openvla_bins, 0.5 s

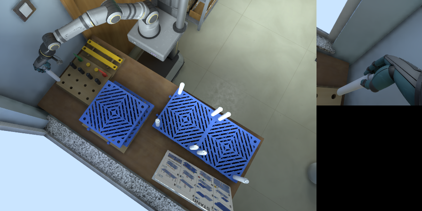R -608 -193 1095, -12 28 95, -89 39 -23, 14, tips 13 26 104, 18 49 104, 3 56 106. Base. Camera 1264, -1 -22 -98

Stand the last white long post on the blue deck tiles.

153 131 105 128 126 121 0 127 130 127 128 127 128 128 128 128 128 128 128
